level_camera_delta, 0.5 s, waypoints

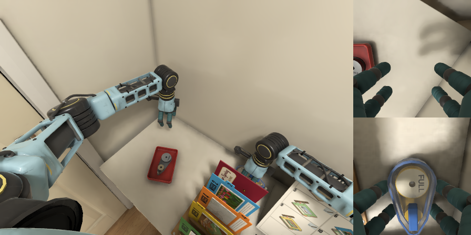R 284 651 259, 1 100 0, 65 0 76, 53, tips 19 -34 130, 19 35 131, -19 29 131, -19 -28 131. L -38 564 484, 0 100 0, 22 0 98, 56, tips 18 36 131, 19 -36 131, -19 -36 131, -19 36 131. Base. Camera 676, 0 75 66, 100 0 0

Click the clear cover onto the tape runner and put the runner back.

R499501500500501500485t500512498i500481496m500481494r500518495 L500500500500500500501t500500500i500500500m500500500r500500500 B500500500
